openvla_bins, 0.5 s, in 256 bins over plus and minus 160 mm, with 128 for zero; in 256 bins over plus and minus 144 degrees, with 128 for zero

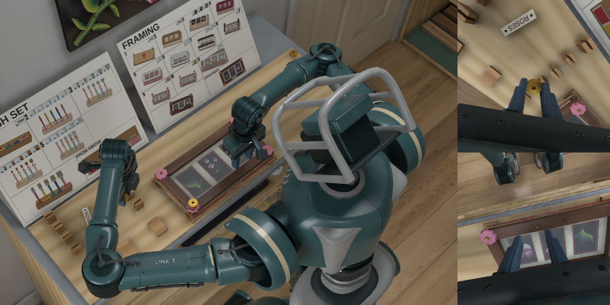R 36 18 1771, -4 56 83, -74 54 -40, 38. L -271 114 1703, -4 55 83, 29 -79 54, 23. Base. Camera 1588, 3 -55 -83

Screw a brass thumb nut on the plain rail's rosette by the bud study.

198 76 165 128 128 128 88 165 95 153 129 103 90 26 128 128 128
